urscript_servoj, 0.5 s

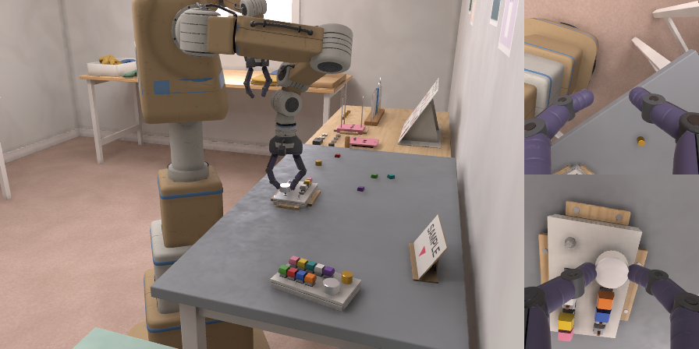R joints 86 20 -118 122 -66 -19 36, 255 -182 892, 0 0 -100, -88 47 0, 25, tips 0 -21 145, 0 21 146. L joints 123 50 -121 129 -74 13 5, 306 321 1062, 0 1 -100, 94 33 0, 32, tips 0 24 147, 0 -24 147. Torso joints 600. Base. Camera -132 -1377 1378, 24 91 -34, 97 -26 -1
servoj([1.4957, 0.3543, -2.0642, 2.1206, -1.1535, -0.3309, 0.6335]) # right
rq_move(205) # right
set_thumb([0.000, -0.021, 0.145]) # right
set_index([0.000, 0.021, 0.146]) # right
servoj([2.1488, 0.8748, -2.1058, 2.2550, -1.2913, 0.2233, 0.0802]) # left
rq_move(191) # left
set_thumb([0.000, 0.024, 0.147]) # left
set_index([0.000, -0.024, 0.147]) # left
set_torso([0.600])
set_base([0.000, 0.000, 0.0000])

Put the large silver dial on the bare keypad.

servoj([1.4864, 0.3534, -2.0680, 2.1093, -1.1481, -0.3380, 0.6225]) # right
rq_move(234) # right
set_thumb([0.000, 0.008, 0.131]) # right
set_index([0.000, -0.020, 0.123]) # right
set_base([0.000, 0.000, 0.0001])
